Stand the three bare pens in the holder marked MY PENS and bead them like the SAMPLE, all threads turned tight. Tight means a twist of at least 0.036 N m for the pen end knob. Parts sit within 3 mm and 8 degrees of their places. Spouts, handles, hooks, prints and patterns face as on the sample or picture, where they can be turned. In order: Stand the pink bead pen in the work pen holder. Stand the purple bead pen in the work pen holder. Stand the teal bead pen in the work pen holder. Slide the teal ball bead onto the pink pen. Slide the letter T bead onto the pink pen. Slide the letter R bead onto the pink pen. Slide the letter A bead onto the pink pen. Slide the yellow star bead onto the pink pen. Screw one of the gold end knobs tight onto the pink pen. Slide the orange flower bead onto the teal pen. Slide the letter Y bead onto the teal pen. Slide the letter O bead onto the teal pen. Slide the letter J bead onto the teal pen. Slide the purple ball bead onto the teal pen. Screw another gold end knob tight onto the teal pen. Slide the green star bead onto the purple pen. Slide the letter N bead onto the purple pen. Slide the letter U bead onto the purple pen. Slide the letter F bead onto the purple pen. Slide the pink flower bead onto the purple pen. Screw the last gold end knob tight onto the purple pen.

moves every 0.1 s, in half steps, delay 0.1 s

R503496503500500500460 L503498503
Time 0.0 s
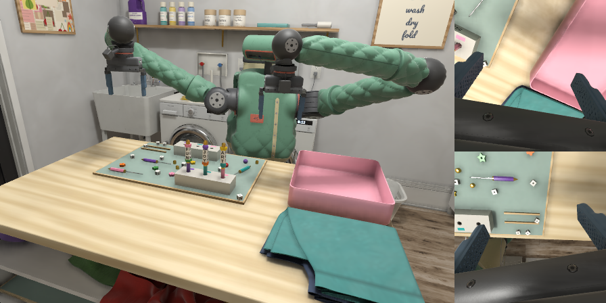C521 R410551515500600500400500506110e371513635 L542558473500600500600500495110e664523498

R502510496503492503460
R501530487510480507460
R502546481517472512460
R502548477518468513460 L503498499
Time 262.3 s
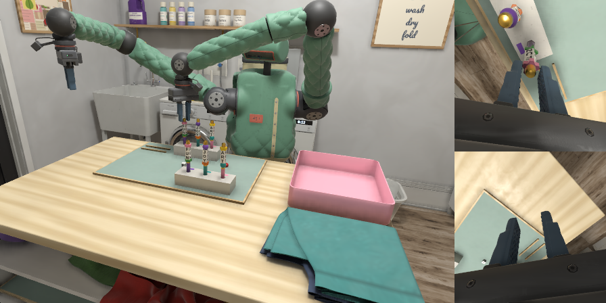C521 R361547514500600500441500581028e375507639 L458579534500600500418501443021e577481520

L501498503499500502487
hold
L504496502
L504496502
hold
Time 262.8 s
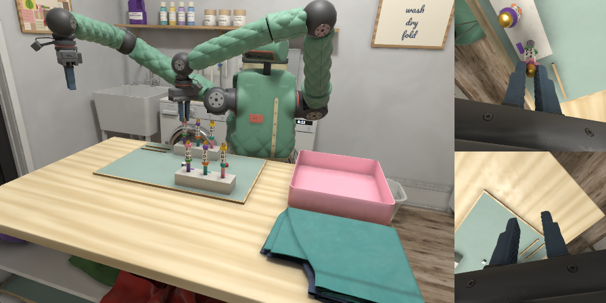C521 R361547514500600500441500581028e375507639 L458579534500600500418500443012e577481520

hold
L501496503500506500500
L501496503498542499500
L502498501498584499500
L504498500500608500500
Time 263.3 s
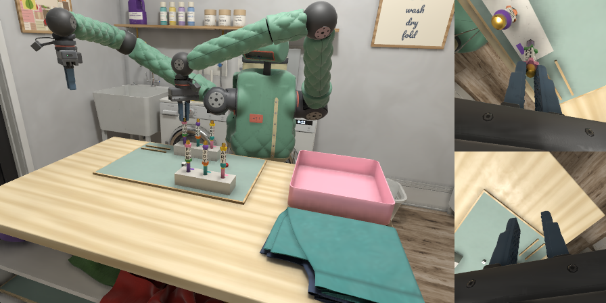C521 R361547514500600500441500581028e375507639 L458579535500600499405500468012e578486515

L504498500502616501500
L504498502500616500500
L501498503498616499500
L500498504498616499500
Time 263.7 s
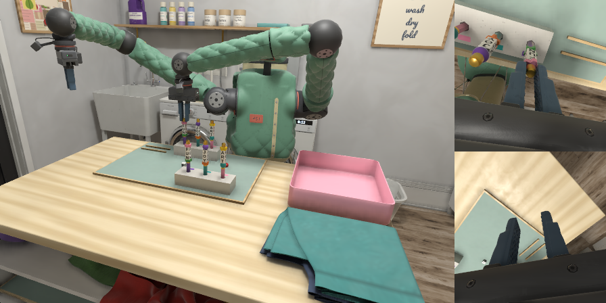C521 R361547514500600500441500581028e375507639 L458579534500600500412500547012e579501503

L501498503500614500500e487570461
L504498502500614500500
L504498502500616500500
L503498503500616500500
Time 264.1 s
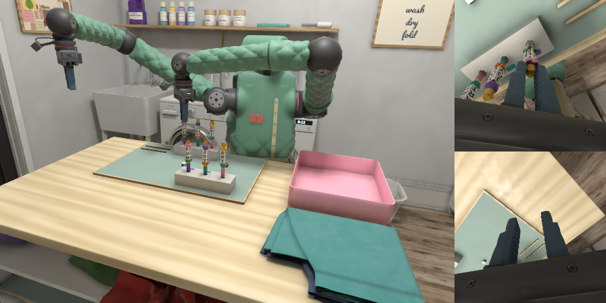C521 R361547514500600500441500581028e375507639 L458579534500600500473500596012e578513496

L501498503500616500500
L501498503500616500500
L501498503500616500500
L503498503500618500500
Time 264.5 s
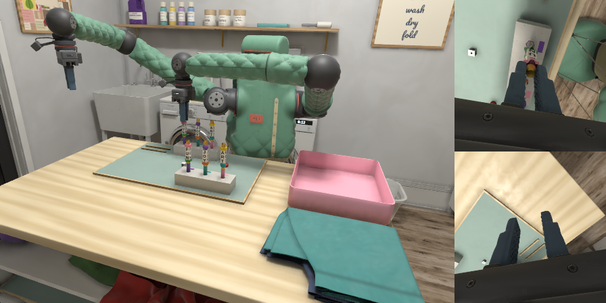C521 R361547514500600500441500581028e375507639 L458579534500600500552500585012e577526491

L503498503500616500500e482554486
L504498502500614500500
L503496503501616498500
L501496503500616500500
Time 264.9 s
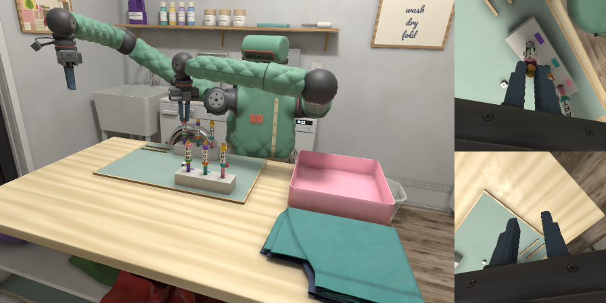C521 R361547514500600500441500581028e375507639 L458579534500600500598500521012e575536488

L501498503500618500500
L502498501500614500500
L504498502500618500500
L503498503500616500500
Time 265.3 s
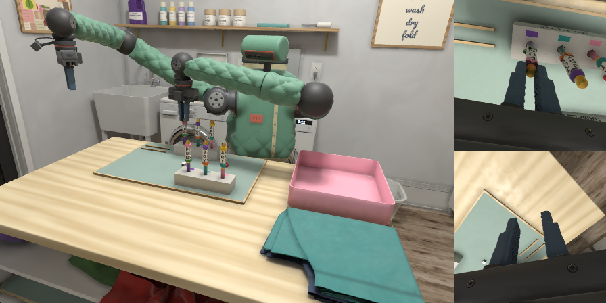C521 R361547514500600500441500581028e375507639 L458579534500600501582500442012e573545486

L503498503500616500500
L501496503500616500500
L501496503500610500500
L501498503499576502500
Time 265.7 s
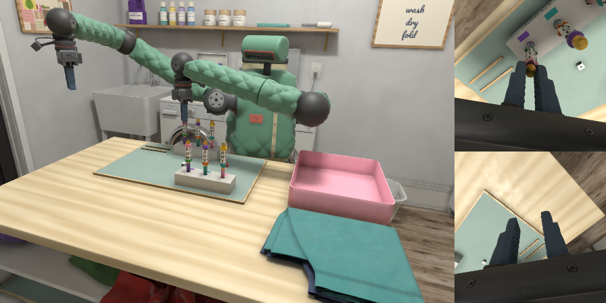C521 R361547514500600500441500581028e375507639 L458579534501600500515500401012e570552485

L503498503499534502500
L504496502
hold
hold
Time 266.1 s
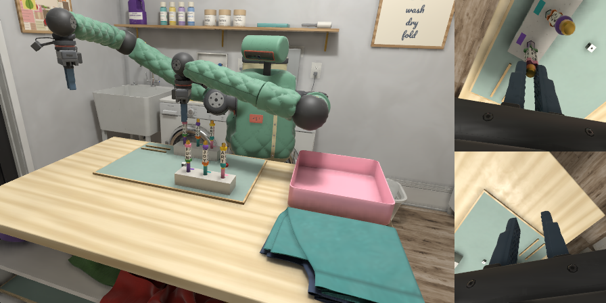C521 R361547514500600500441500581028e375507639 L458579534500600500500500400012e570554485

hold
L502498501
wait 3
L502496501500500500510
L502496501500500500509
hold
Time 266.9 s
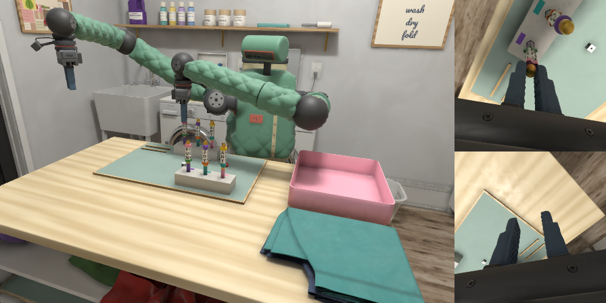C521 R361547514500600500441500581028e375507639 L458579534500600500500500400022e570554485

hold
L503498503498480499500
L503498503498438499500
L501496503500402500500
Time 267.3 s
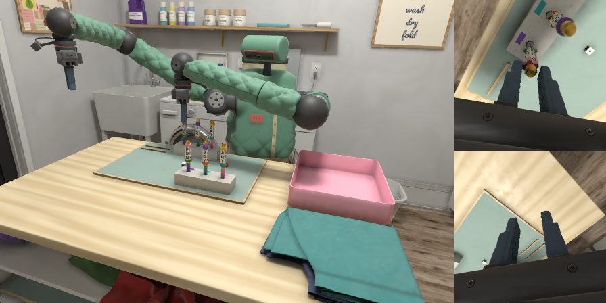C521 R361547514500600500441500581028e375507639 L458579534501600500519500402021e570552485

L502496501500388500500e505466504
L504496502500382500500
L504496502499382502500
L501498503499386502500
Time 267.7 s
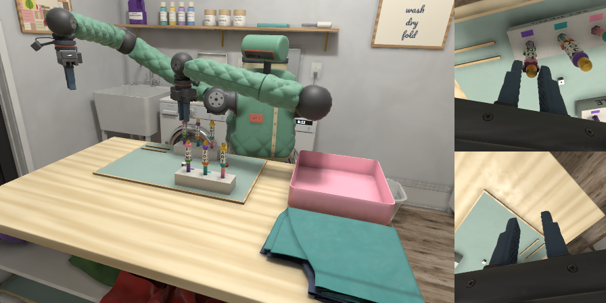C521 R361547514500600500441500581028e375506639 L458579534500600500584500446021e573544486

L502498501500386500500
L501496503500384500500
L504496502500386500500
L503496503499384502500
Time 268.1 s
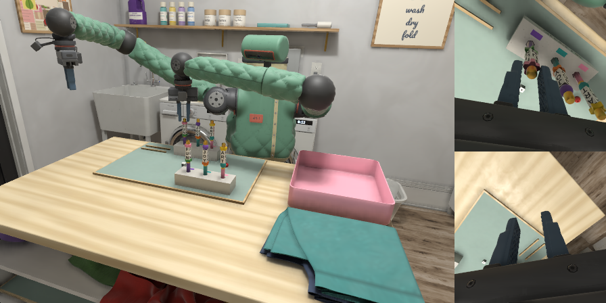C521 R361547514500600500441500581028e375506639 L458579534501600500597499523021e574536488

L504496502499382502500
L501496503500384500500e502454516
L501496503500386500500
L502498501500386500500
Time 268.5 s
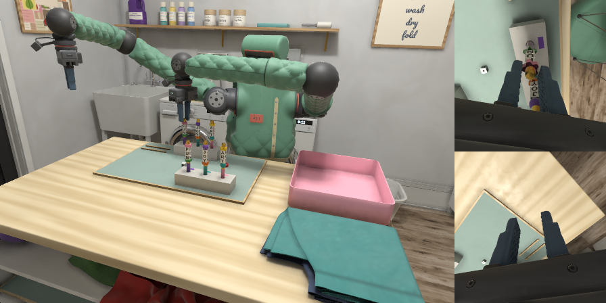C521 R361547514500600500441500581028e375507639 L458579534500600500549500587021e576525491

L504498502499384502500
L504498502499384502500
L502494501499384502500
L501496503500384500500e495444531
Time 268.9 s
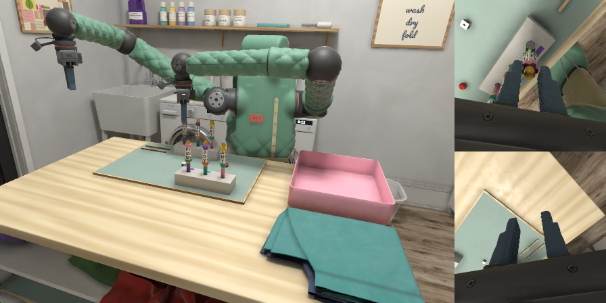C521 R361547514500600500441500581028e375506639 L458579534500600500470500595021e578514495

L501496503500384500500
L503496503500384500500
L504496502500386500500
L504496502500382500500
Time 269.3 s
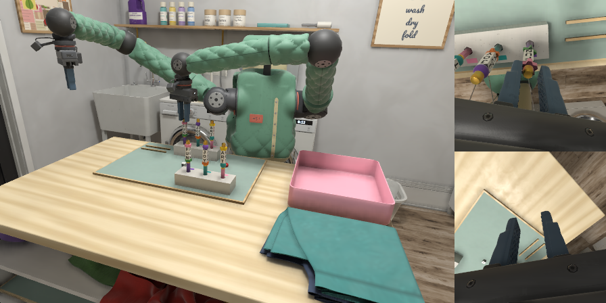C521 R361547514500600500441500581028e375507639 L458579534500600500410500543021e579501503

L502498501500386500500
L502498501500386500500e483436554
L502496501500386500500
L503496503499404502500
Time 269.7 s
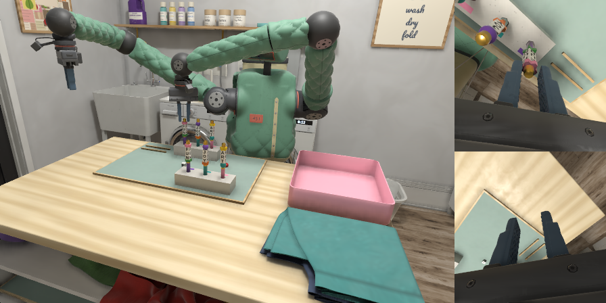C521 R361547514500600500441500581028e375506639 L458579534500600500407500464021e578486514

L503496503499446502500
hold
L503498499
hold
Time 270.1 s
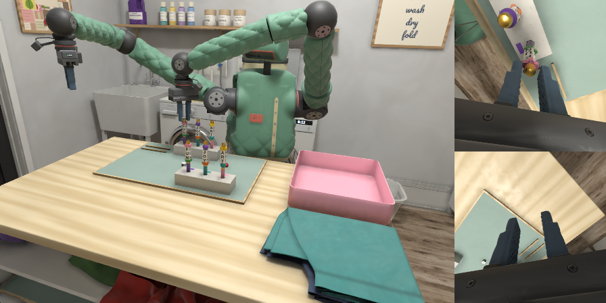C521 R361547514500600500441500581028e375506639 L458579534500600500418500443021e578482518

hold
L502496505
L502496505
hold
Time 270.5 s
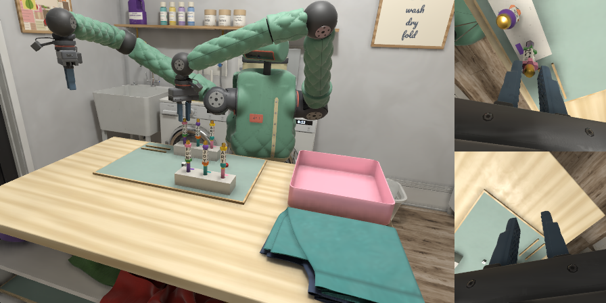C521 R361547514500600500441500581028e375506639 L458579534500600500417500443021e578482518

hold
L501498503500500500488
hold
hold
hold
